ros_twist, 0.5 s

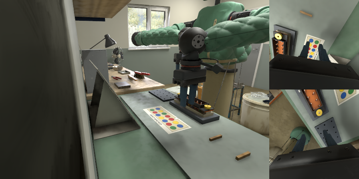R 643 189 1028, 0 0 -100, 88 -48 0, 60. L 888 409 992, 0 0 -100, 100 -10 0, 31. Base. Camera 1299 706 1193, -50 -81 -30, -84 54 -3

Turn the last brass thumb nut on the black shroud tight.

right_twist: {linear: {x: -0.062, y: -0.028, z: 0.041}, angular: {x: 0.00, y: 0.00, z: 0.00}}
right_gripper: {position: 0.060}
left_twist: {linear: {x: 0.001, y: 0.001, z: -0.001}, angular: {x: 0.00, y: 0.00, z: 0.00}}
left_gripper: {position: 0.031}
cmd_vel: {linear: {x: 0.000, y: 0.000}, angular: {z: 0.000}}
